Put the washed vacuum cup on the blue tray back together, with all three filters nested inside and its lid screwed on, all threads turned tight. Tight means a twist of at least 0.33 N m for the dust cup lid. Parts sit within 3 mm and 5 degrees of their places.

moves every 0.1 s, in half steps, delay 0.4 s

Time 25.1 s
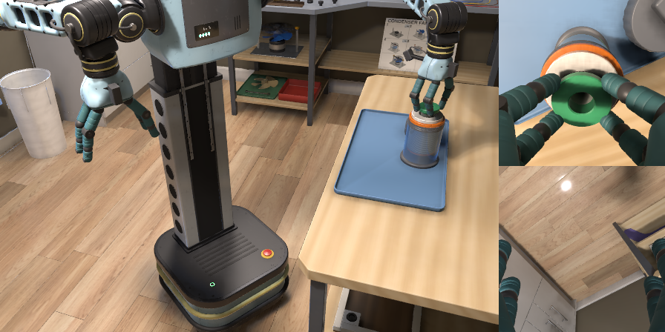C535 R433614440500600500580500559112t519434631i519566631m481566631r481434631e374564488 L605646521500600499575501567031t520523629i519475630m481476630r481524630e582580594

Lt500503500i500497500m500497500r500503500
Lt500504500i500496500m500496500r500504500
Li500497500
hold
Lt500502501i500498500m500498500r500502500
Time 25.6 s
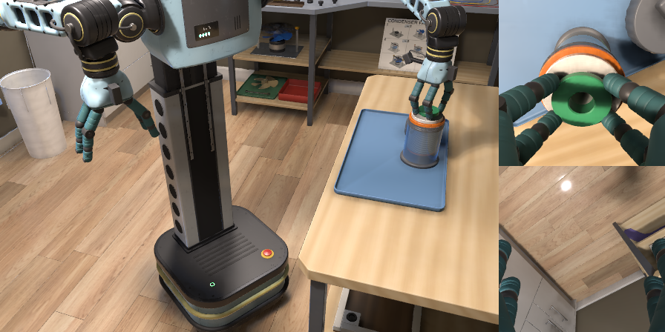C535 R433614440500600500580500559112t519434631i519566631m481566631r481434631e374564488 L605648521499600499574501567035t520525630i519473631m481474630r481526630e582581594

Lt499502501
L500492506500498500500t499502501m500498500r500502500
L503482514502496499500t499502501m500498501r500502501
L509478535502486499500t500512501i500488501m500487501r500512501
L519482566502474499500t500524500i500476500m500476500r500524500
L533490601500462500500t500528500i500471500m500472500r500528500
L542498630500452500500e498500606
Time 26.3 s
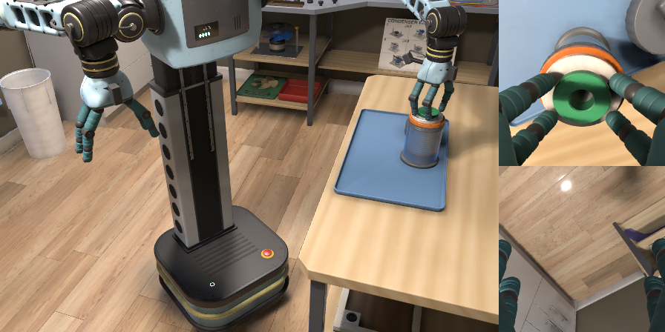C535 R433614440500600500580500559112t519434631i519566631m481566631r481434631e374564488 L605647522499600499574501568045t519531631i519469631m481470630r481531630e582581595

L545514637500450500500
L540540624501454502500
L530570593501464502500
L518596557503478501500
L507600529502488499500
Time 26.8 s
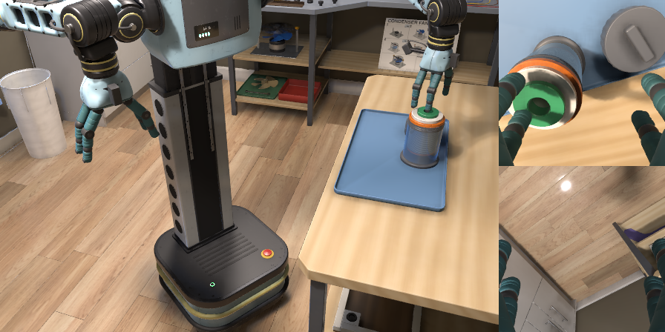C535 R433614440500600500580500559112t519434631i519566631m481566631r481434631e374564488 L610645535500600499560500580101t519559632i519443631m481443632r481557632e582580607

L501586514
L498556507
L500530504
hold
L498502501
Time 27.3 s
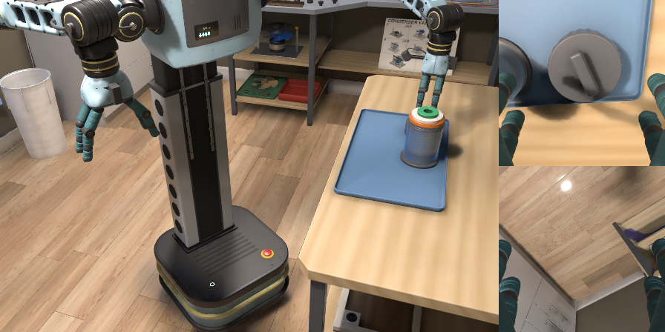C535 R434614440500600500581500559112t519434631i519566631m481566631r481434631e374564488 L616659552499600500540500592107t519562631i519438631m481439631r481561631e581584618

hold
hold
hold
hold
L498498501
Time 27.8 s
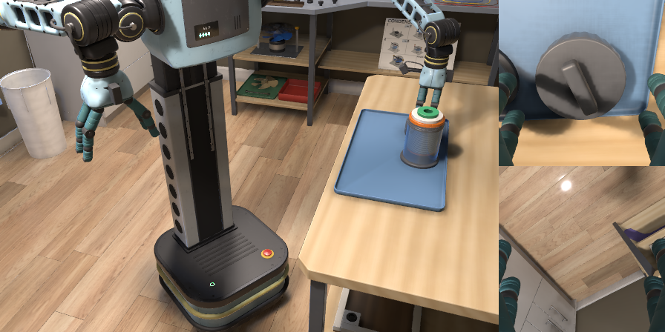C535 R434614440500600500580500559112t519434631i519566631m481566631r481434631e374564488 L616666553500600500539500592107t519562631i519438631m481439631r481561631e582586617

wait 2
L498522501
L498546501
L498560501
L501554502
L499538503
L499522503t500495500i500506500m500506500r500495500
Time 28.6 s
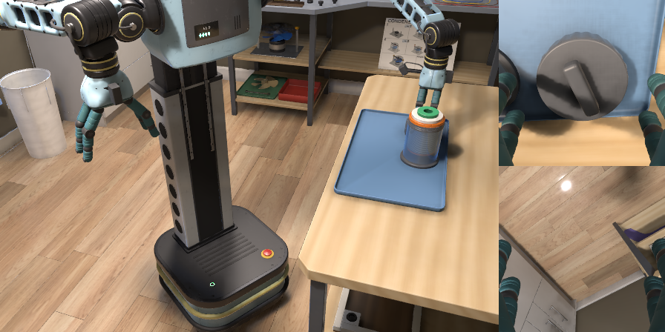C535 R433614440500600500580500559112t519434631i519566631m481566631r481434631e374564488 L616667553500600500540500592107t519562631i519438631m481439631r481561631e582586617

L498510501t500489500i500512500m500512500r500489500
L498504501500498500500t500489500i500512500m500511500r500489500
Lt500489500i500511500m500510500r500489500
Lt500497500i500508501m500507501r500493501
Lt500485501i500526501m500526501r500476501
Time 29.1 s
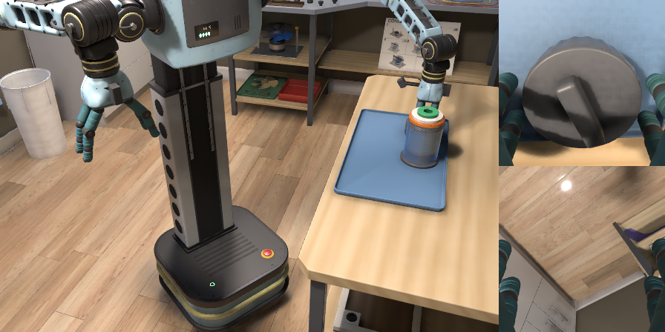C535 R434614440500600500580500559112t519434631i519566631m481566631r481434631e374564488 L616676553500600500539500592101t519559632i519441631m481442631r481559631e582589614

Lt500473500i500544496m500544496r500458497
Lt500470499i500547494m500547494r500454494
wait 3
L499500503
hold
hold
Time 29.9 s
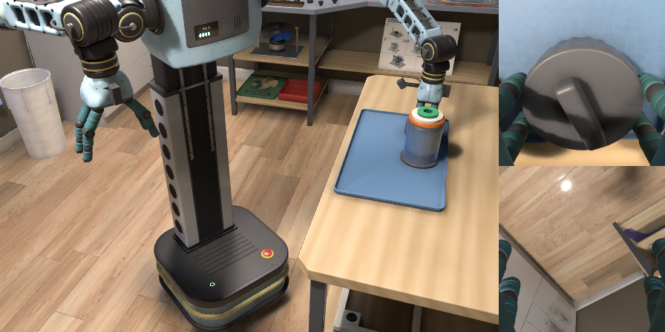C535 R433614440500600500580500559112t519434631i519566631m481566631r481434631e374564488 L616677553500600500539500592086t519551631i519450631m481450632r481551632e582589614

L499486503
L499468503
L501432502
Re502498499 L501400502e497470525
L499376503e495466526
L498364501e492462524
L495364493500498500500
L492372484
L483398457500494500500
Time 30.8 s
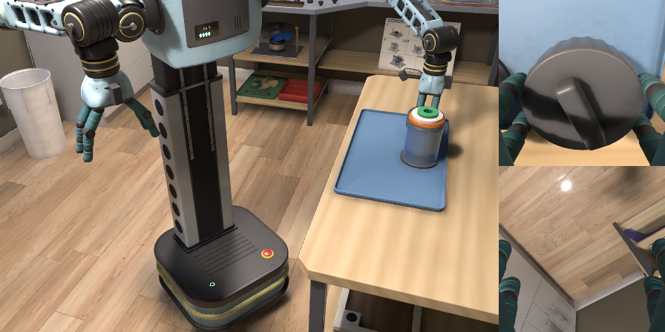C535 R434614440500600500580500559112t519434631i519566631m481566631r481434631e374564488 L616668553500600500539500592086t519551631i519450631m481450632r481551632e582587617

L474426428501490502500
L464458396501484502500
L456480376501480502500
L453494374500480500500
L459498389499484498500
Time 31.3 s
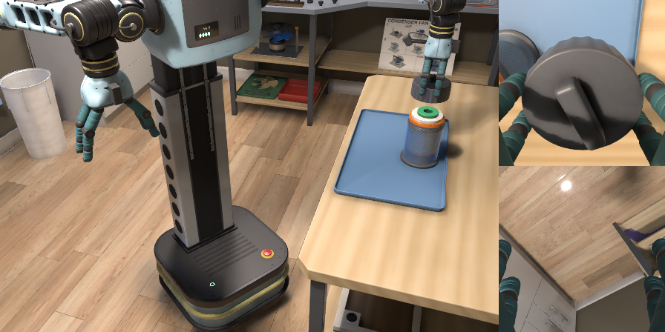C535 R434614440500600500580500559112t519434631i519566631m481566631r481434631e374564488 L615643551501600499537500593085t519551631i519450631m481450632r481551632e581581619

L469506420497488499500
L481514452
L489514478
hold
hold
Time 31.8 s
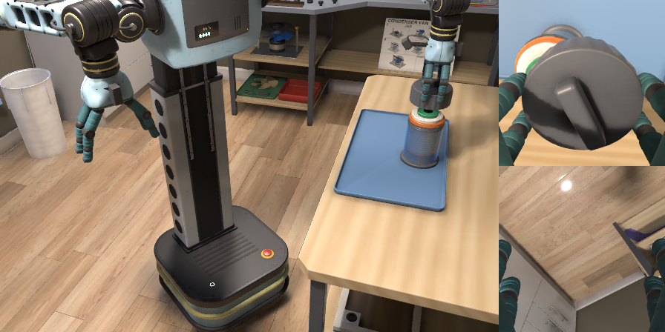C535 R434614440500600500580500559112t519434631i519566631m481566631r481434631e374564488 L608638528500600501526499597086t519551631i519450631m481450632r481551632e582577600

hold
hold
hold
L498502501
L497506499
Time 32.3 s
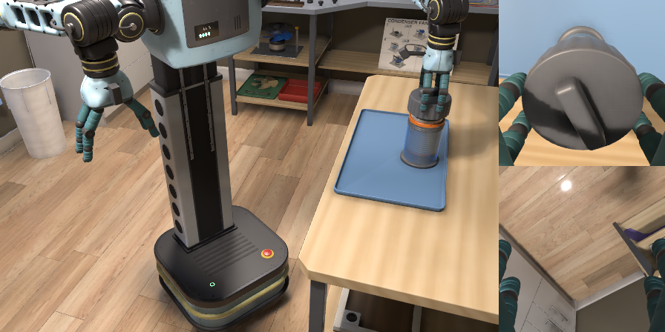C535 R434614440500600500580500559112t519434631i519566631m481566631r481434631e374564488 L605640522500600500523500597086t519551631i519450631m481450632r481551632e582578595

L497510499
L498512501t499470499i501545493m501545493r501454494
L498512501
L499514503
L499514503
L501514502500500500500
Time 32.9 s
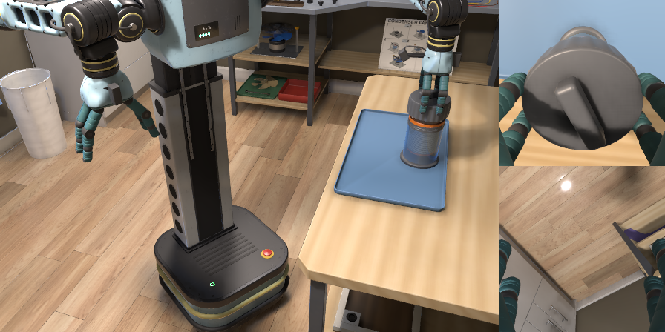C535 R433614440500600500580500559112t519434631i519566631m481566631r481434631e374564488 L605642521500600499523500597086t519551631i519450631m481450632r481551632e582578594

L501512502
L499514503
L499514503i501545494m501545494r501455494
L499514503i501545494m501545494r501455494
L499514503i501545493m501545493r501455494
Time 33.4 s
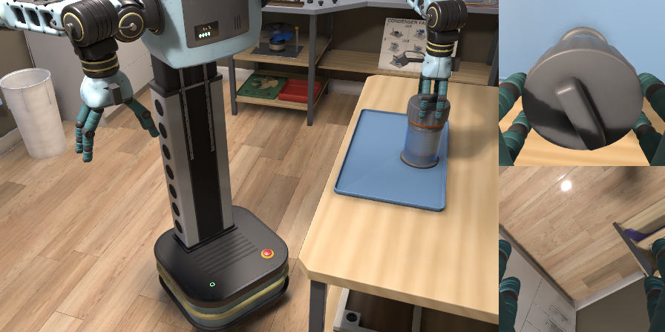C535 R433614440500600500580500559112t519434631i519566631m481566631r481434631e374564488 L605645521500600500523500597086t519551631i519450631m481450632r481551632e582579594

L499514503i501545493m501545493r501455494
L499514503i501545493m501545493r501455494
L499510503i501545493m501545493r501455494
L499498503i501545493m501545493r501455494
Li501545493m501545493r501455494
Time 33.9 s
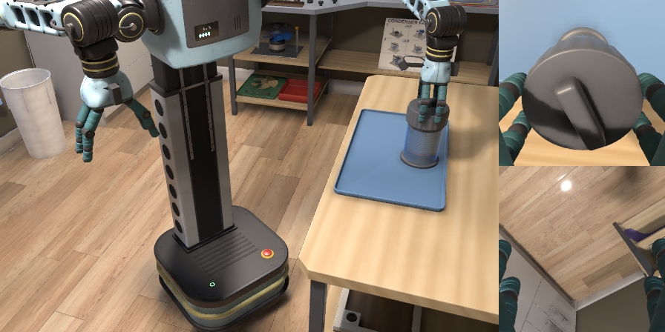C535 R433614440500600500580500559112t519434631i519566631m481566631r481434631e374564488 L605648521500600500523500597086t519551631i519450631m481450632r481551632e582580594

Li501545493m501545493r501455494
Li501545493m501545493r501455494
Li501545493m501545493r501455494
Li501545493m501545493r501455494
L499500503500502500500i501545493m501545493r501455494
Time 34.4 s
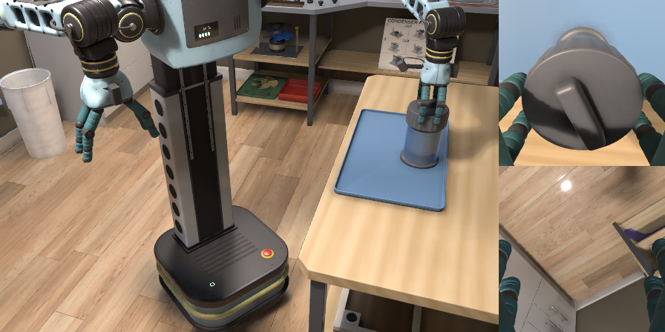C535 R433614440500600500580500559112t519434631i519566631m481566631r481434631e374564488 L605648521500600500523500597086t519551631i519450631m481450632r481551632e582581593

L498506501500514500500i501545493m501545493r501455494
L498510501500530500500i501545493m501545493r501455494
L499514503500556500500i501545494m502545494r502455494
L499516503500580500500i502545494m502545494r502455494
L499514503500606500500i502545493m502545493r502455494
L499514503502626499500i502545493m502545493r502455494
L499514503502636499500t499470499i502545494m502545494r502455494
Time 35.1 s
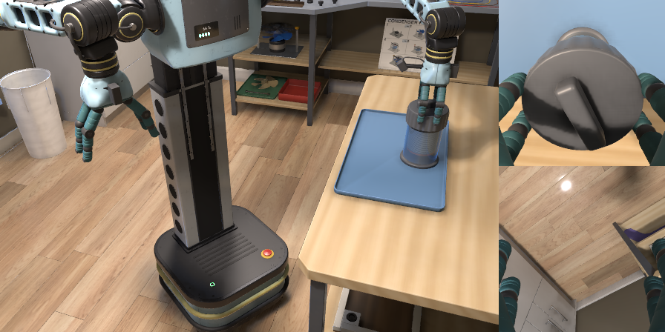C535 R433614440500600500580500559112t519434631i519566631m481566631r481434631e374564488 L605648521500600500529500596086t519551631i519450631m481450632r481551632e582581593

L501514502502642499500i502545494m502545494r502455494
L501516502500642500500i502545494m502545494r502455494
L501514502500644500500i502545493m502545493r502455494
L501514502502644499500i502545493m502545493r502455494
L501514502501644497500i502545494m502545494r502455494
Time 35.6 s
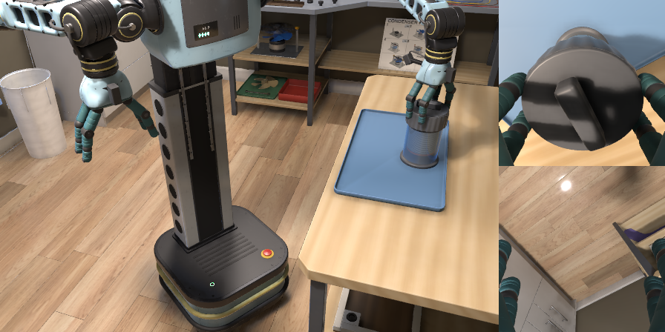C535 R433614440500600500580500559112t519434631i519566631m481566631r481434631e374564488 L605648521501600500584500554086t519551631i519450631m481450632r481551632e582582593

L501514502499642498500i502545494m502545494r502455494
L501514502499642498500i502545493m502545493r502455494
L501514502499642498500i502545493m502545493r502455494
L501514502499644498500i502545493m502545493r502455494
L501514502499644498500i502545494m502545494r502455494
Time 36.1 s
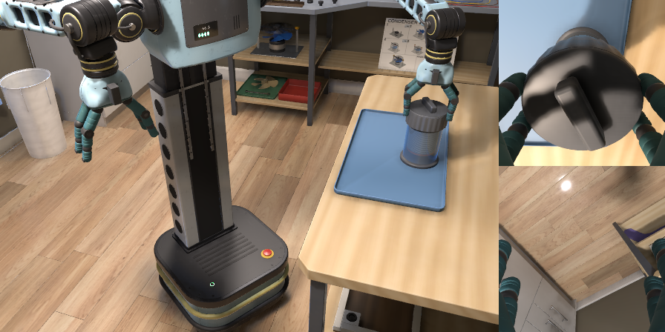C535 R433614440500600500580500559112t519434631i519566631m481566631r481434631e374564488 L605649521500600500591500459086t519551631i519449631m481450632r481551632e582583593

L501514502499644498500i502545494m502545494r502455494
L501514502499644498500i502545493m502545493r502455494
L501514502498644501500i502545493m502545493r502455494
L501514502498644501500i502545493m502545493r502455494
L500514500498642501500i502545493m502545493r502455494
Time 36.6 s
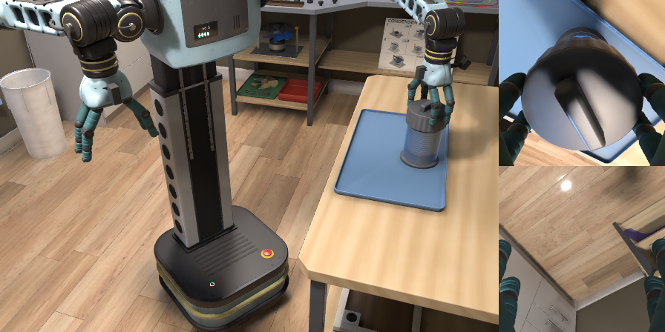C535 R433614440500600500580500559112t519434631i519566631m481566631r481434631e374564488 L605649521500600500517500401086t519551631i519449631m481450632r481551632e582585594

L500514500500642500500i502545493m502545493r502455494
L500514500500642500500i502545493m502545493r502455494
L500514500500644500500i502545493m502545493r502455494
L500514500498644501500i502545493m502545493r502455494
L501514502500644500500i502545493m502545493r502455494
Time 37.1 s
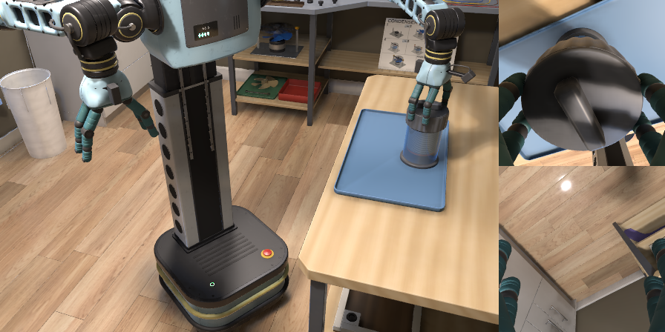C535 R433614440500600500580500559112t519434631i519566631m481566631r481434631e374564488 L605649521500600500427500432085t519551631i519449631m481450632r481551632e582586594

L501514502500640500500i502545494m502545494r502455494
L499514503500628500500i502545494m502545494r502455494
L499514503501612502500i502545493m502545493r502455494
L499514503500588500500i502545493m502545493r502455494
L499514503500564500500i502545493m502545493r502455494
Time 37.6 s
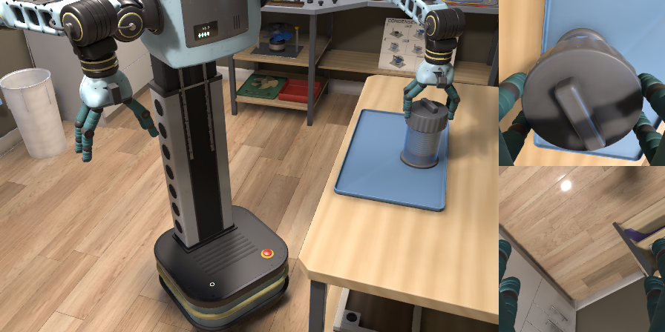C535 R433614440500600500580500559112t519434631i519566631m481566631r481434631e374564488 L605649521500600499403501524085t519551631i519450631m481450632r481551632e582587594

L499514503500538500500i502545494m502545494r502455494
Li502545494m502545494r502455494
Li502545493m502545493r502455494
Li502545493m502545493r502455494
Li502545493m502545493r502455494
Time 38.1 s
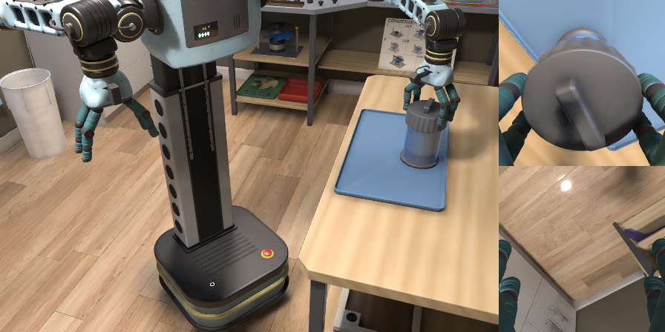C535 R433614440500600500580500559112t519434631i519566631m481566631r481434631e374564488 L605649521500600499444501583085t519551631i519450631m481450632r481551632e582587594

L501500502t499471499i502543494m502543494r502457495
L501500502500498500500t499486501i501521500m501521500r501479500
L499500503501496502500t500501500i500499500m500499500r500501500
L499498503501482502500t500502500i500498500m500498500r500502500
L499498503500462500500t500504500i500496500m500496500r500504500
L499498503500432500500t500507500i500493500m500493500r500508500
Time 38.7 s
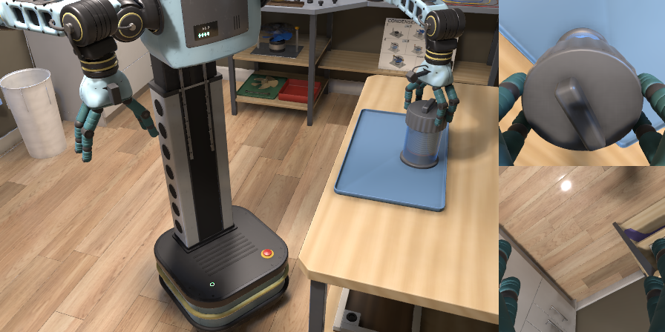C535 R433614440500600500580500559112t519434631i519566631m481566631r481434631e374564488 L605649521500600500451500587085t519551631i519449631m481450632r481551632e582587594

L499500503500402500500t500507500i500492500m500493500r500508500
L499500503500378500500t500504500i500495500r500504500
L499500503500360500500m500498500
L499498503500350500500t500499500
L499498503500346500500i500501500
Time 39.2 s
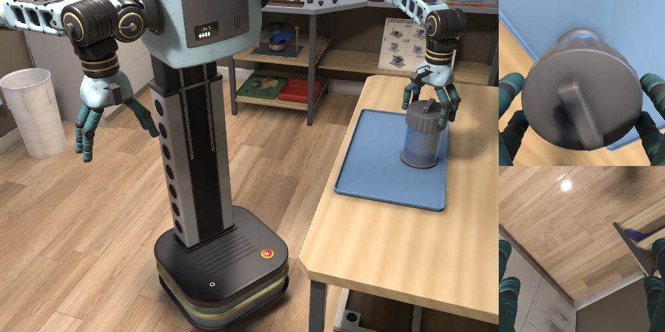C535 R433614440500600500580500559112t519434631i519566631m481566631r481434631e374564488 L605649521500600500436500577097t519557631i519444631m481444631r481556631e582587594

L499500503500344500500e500494500
L499500503500342500500
L499500503500342500500
L499498503500342500500
L499500503500342500500
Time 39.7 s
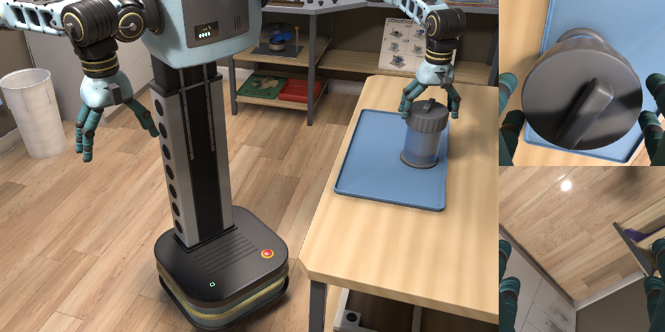C535 R433614440500600500580500559112t519434631i519566631m481566631r481434631e374564488 L605649521500600500400500493105t519560631i519439631m481439631r481561631e582588594

L499500503500344500500
L499500503500344500500
L499498503502344499500
L499498503502342499500e500494496
L499498503500342500500
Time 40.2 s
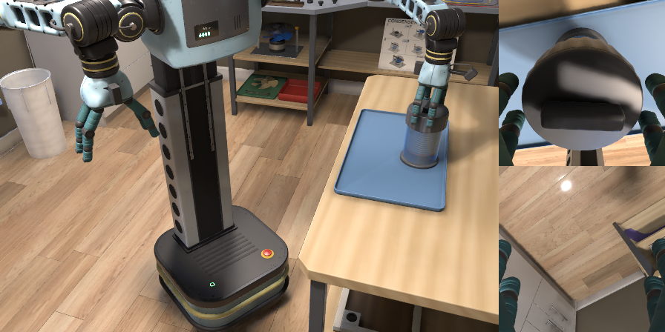C535 R433614440500600500580500559112t519434631i519566631m481566631r481434631e374564488 L605649521500600500461500408104t519560631i519440631m481439631r481561631e582587595

L499498503500346500500
L499500503500354500500
L499500503500374500500
L499500503500396500500
L499500503500426500500
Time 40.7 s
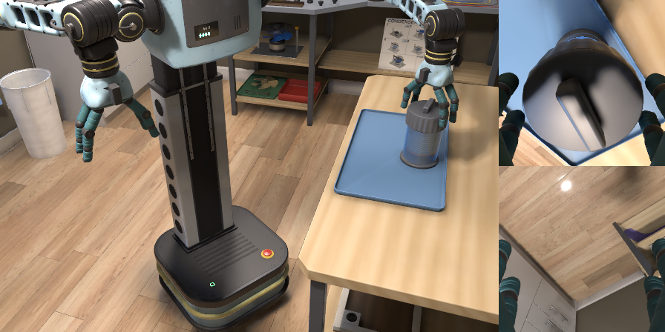C535 R433614440500600500580500559112t519434631i519566631m481566631r481434631e374564488 L605649521501600500564500423104t519560631i519440631m481439631r481561631e582587595

L499500503501452502500t500499500i500501500m500501500
L499500503501474502500t500488500i500512500m500512500r500489500
hold
Lt500489500i500511500m500511500r500489500
Lt500499500i500501500m500501500r500500501
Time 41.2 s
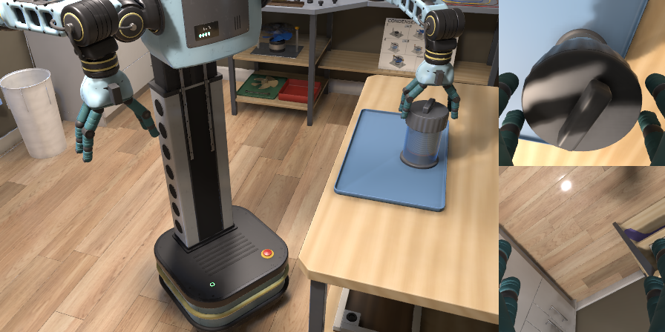C535 R433614440500600500580500559112t519434631i519566631m481566631r481434631e374564488 L605649521501600500600499497104t519560631i519440631m481439631r481561631e582587594

Lt500488501i500520501m500520502r500482502
Lt500476500i500538498m500538499r500463499
Lt500468498i500548493m500549494r500452494
hold
L499500503499506498500
L499504503499528498500
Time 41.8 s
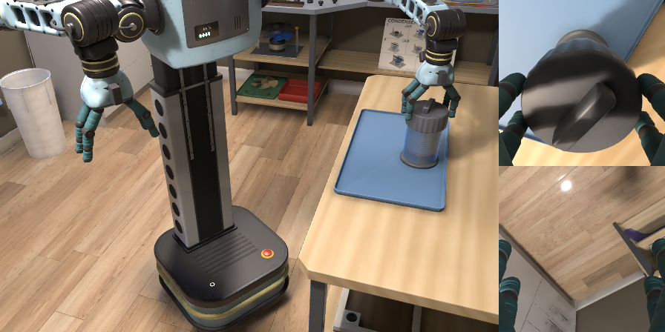C535 R433614440500600500580500559112t519434631i519566631m481566631r481434631e374564488 L605649521500600501600500508086t519551631i519449631m481447631r481553632e582587594

L499510503500558500500
L499516503500592500500
L499522503500618500500
L499524503500634500500
L499526503501642502500
L499528503501644502500
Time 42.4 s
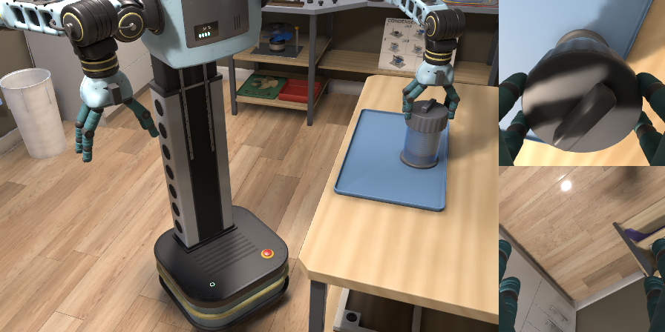C535 R433614440500600500580500559112t519434631i519566631m481566631r481434631e374564488 L605649521500600500600500490084t520550631i519450631m481448632r481552632e582587594

L500528504501644502500
L500530504501644502500
L498530505501644502500
L498530505501644502500
L498530505501644502500
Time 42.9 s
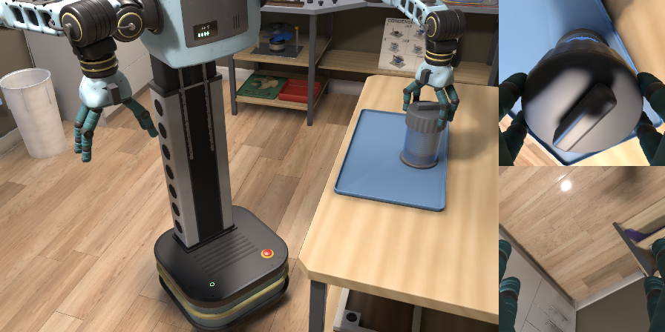C535 R433614440500600500580500559112t519434631i519566631m481566631r481434631e374564488 L605650521500600500543500410084t520550631i519450631m481448632r481552632e582588594

L498530505501644502500
L498530507501644504500
L498530507501644504500
L498530507501644504500
L498532507501644504500
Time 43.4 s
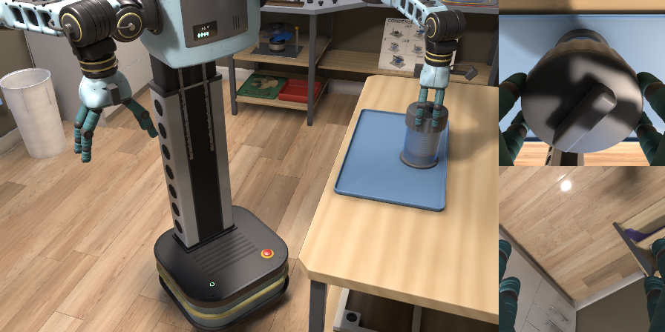C535 R433614440500600500581500559112t519434631i519566631m481566631r481434631e374564488 L605650521500600500457500410084t520550631i519450631m481448632r481552632e582589593

L499532509501640504500
L501530508503624501500
L501530508503604501500
L501532508503582503500
L501532508503568503500
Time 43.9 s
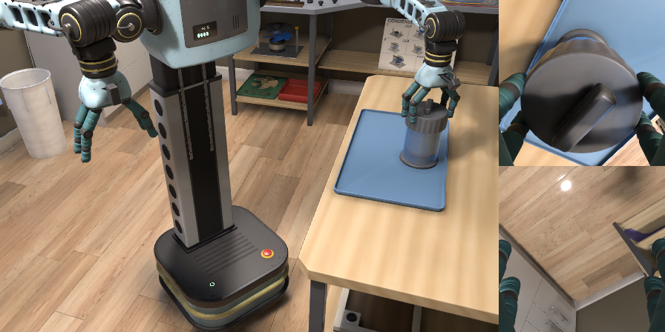C535 R433614440500600500581500559112t519434631i519566631m481566631r481434631e374564488 L605650521500600500401500487084t520550631i519450631m481448632r481552632e582590593

L501532508503558503500
L501532508503552501500
L503532507503546501500
L503532507503540501500
L504532505503532501500
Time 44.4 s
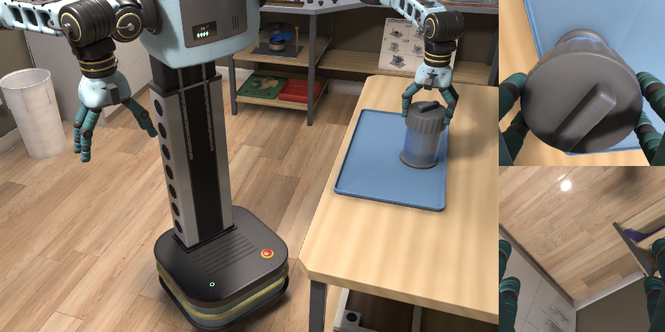C535 R433614440500600500580500559112t519434631i519566631m481566631r481434631e374564488 L604650521500600500415500553084t520549631i519449631m481448632r481552632e582590593

L504532505503524501500
L504532505503518501500
L506504500500496500500
hold
hold
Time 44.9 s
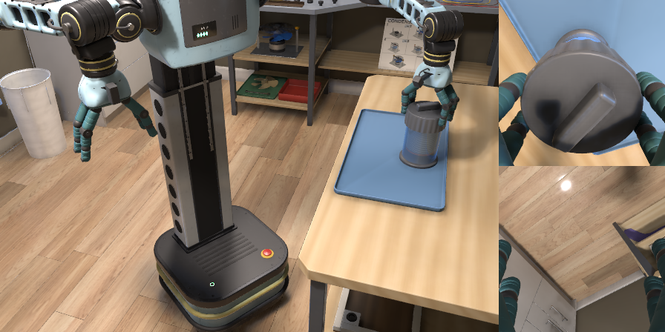C535 R433614440500600500580500559112t519434631i519566631m481566631r481434631e374564488 L604650521500600500429500571084t520549631i519450631m481448632r481552632e582590594

hold
hold
Lt499480500i500531498m500531499r500469499
L499504503t500495501i500507501m500507501r500493501
L499502503t500502500i500499500m500499500r500502500
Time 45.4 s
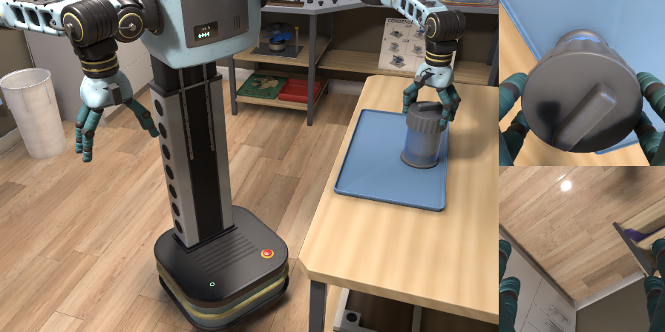C535 R433614440500600500580500559112t519434631i519566631m481566631r481434631e374564488 L605650521500600500429500570084t520550631i519450631m481448632r481552632e582590594

L499498503t500504500i500497500m500497500r500503500
L499486503t500508500i500494500m500494500r500506500
L500468504t499513500i500489500m500488500r500512500
L500436504t499509500m500492500r500509500
L494406507t499503500i500495500m500497500r500503500
L479386519r500498499
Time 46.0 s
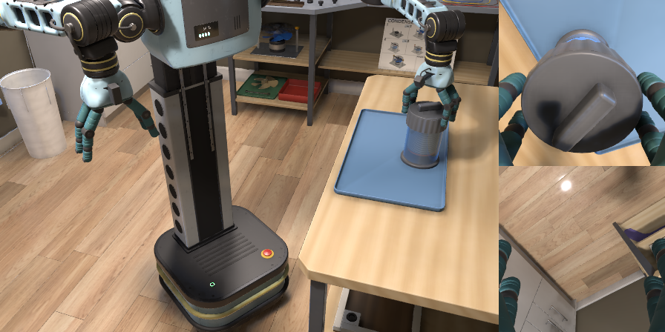C535 R433614440500600500580500559112t519434631i519566631m481566631r481434631e374564488 L605650521500600500429500570090t520553631i519447631m481445631r481555632e582590594

L461382537r500498499
L437402559
L421426574
L427458571
L442480555
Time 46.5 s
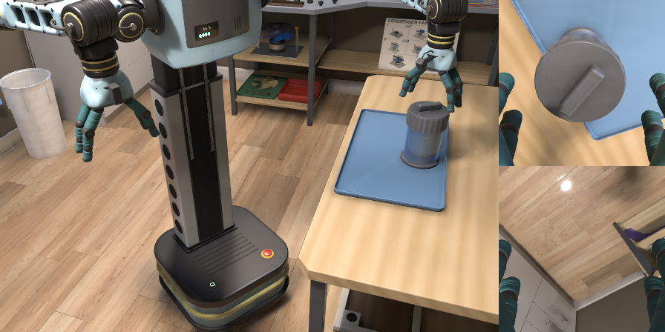C535 R433614440500600500580500559112t519434631i519566631m481566631r481434631e374564488 L604637521501600500429501570110t519563631i519437631m481437632r481563632e582586596

L464494533503500503500
hold
L492500507
hold
hold
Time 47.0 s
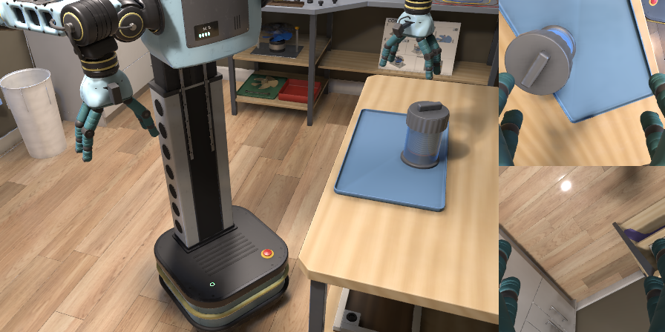C535 R433614440500600500580500559112t519434631i519566631m481566631r481434631e374564488 L592623533501600499429502570110t519563631i519437631m481437632r481563631e583582609

hold
hold
hold
hold
hold
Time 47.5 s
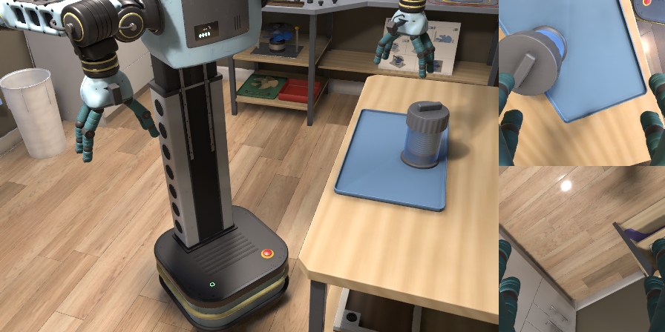C535 R433614440500600500580500559112t519434631i519566631m481566631r481434631e374564488 L589623535500600500429500570110t519563631i519437631m481437632r481563631e582582610

hold
hold
hold
hold
hold
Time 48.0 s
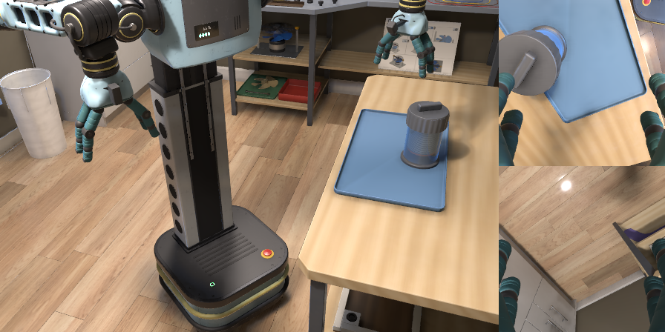C535 R433614440500600500580500559112t519434631i519566631m481566631r481434631e374564488 L589623535500600501429500570110t519563631i519437631m481437632r481563631e582582610

done
